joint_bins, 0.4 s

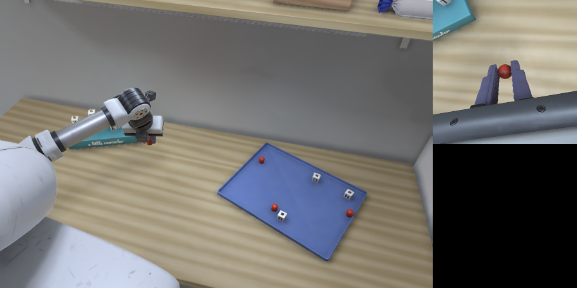R joints -73 94 80 107 103 85 -55, 773 193 132, 38 14 -91, 35 -94 0, 19. Torso joints 566. Base. Camera 91 -289 867, 69 26 -68, 36 -93 2

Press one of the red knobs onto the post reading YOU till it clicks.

116 129 124 88 122 122 168 1 128 128 128 128
